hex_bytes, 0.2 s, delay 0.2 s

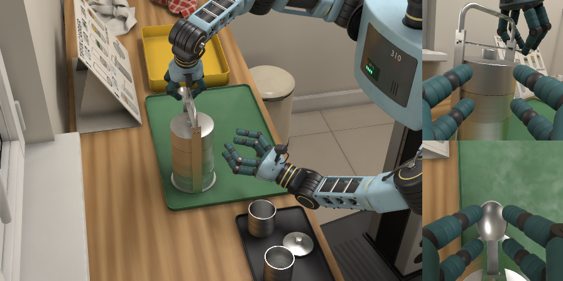R -70 924 1288, -7 93 37, 98 0 19, 16, tips 19 -16 131, 19 16 131, -19 17 131, -19 -17 131. L 56 978 1133, -84 -24 49, 53 -12 84, 36, tips 19 26 131, 19 -26 131, -19 -26 131, -19 26 131. Base. Camera 1151, 0 65 76, 100 0 0

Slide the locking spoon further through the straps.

800800800800800800FB780082C8018007DB8018007D2801800826801800800800800800800AE7800800800800800800800800800800800800800800800
